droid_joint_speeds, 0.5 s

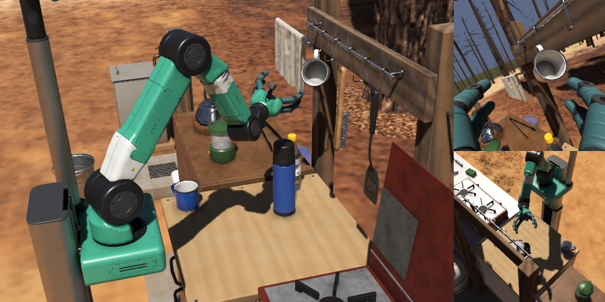R joints -21 31 122 -27 -74 124, 602 327 460, 67 73 14, 72 -59 -38, 110, tips 19 -63 146, 18 63 147, -18 63 147, -18 -62 146. Torso joints 977. Camera 89 -1239 1072, 18 88 -45, 97 -23 -5

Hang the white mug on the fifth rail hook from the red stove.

[-0.01, -0.02, 0.04, 0.01, -0.02, -0.01, 0.13, 0.000, 0.000, 0.000, 0.000, 0.000, 0.000, 0.000, 0.000, 0.000, 0.000, 0.000, 0.000, 0.000]
